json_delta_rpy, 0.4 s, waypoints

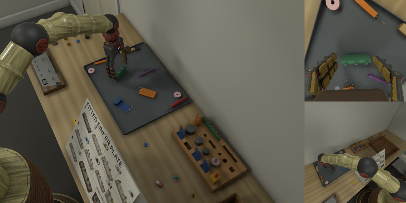R 587 524 57, 5 -4 -100, 68 73 0, 99. Base. Camera 532 -506 1196, 12 57 -81, 98 -22 -1

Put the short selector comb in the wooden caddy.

{"arm": {"position": {"x": 4.5, "y": -3.3, "z": -1.1}, "rotation": {"roll": 16.8, "pitch": 17.0, "yaw": 2.9}}, "base": {"forward": 0.0, "left": -0.1, "turn_left": 0.0}}
